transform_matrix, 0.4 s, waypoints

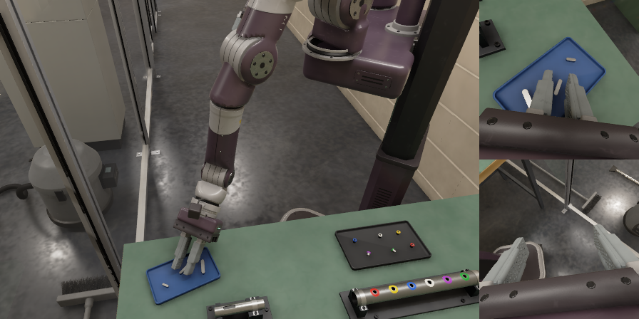R 402 -30 273, 9 67 -73, 100 -4 9, 94. L 191 628 23, -5 76 -65, 100 7 1, 21. Camera -131 930 693, 38 -66 -65, -86 -50 0
right matrix: -0.036 0.995 0.092 0.402 0.738 -0.036 0.674 -0.030 0.674 0.092 -0.733 0.273; gripper: 0.094
left matrix: -0.057 0.997 -0.046 0.191 0.646 0.072 0.760 0.628 0.761 0.013 -0.649 0.023; gripper: 0.021

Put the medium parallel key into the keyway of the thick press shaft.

right matrix: -0.037 0.995 0.093 0.402 0.738 -0.035 0.674 -0.030 0.674 0.094 -0.732 0.274
left matrix: -0.063 0.996 -0.059 0.191 0.648 0.086 0.757 0.628 0.759 0.009 -0.651 0.025; gripper: 0.016
